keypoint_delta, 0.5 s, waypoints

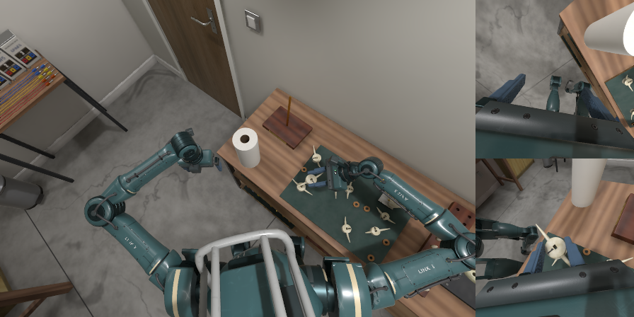R 160 870 247, -75 66 5, 6 0 100, 39. L -238 780 279, 0 100 0, 100 0 -3, 110. Base. Camera 1032, -13 92 37, 99 14 0

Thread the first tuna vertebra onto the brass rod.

R469459511498501572535500553 B500500500
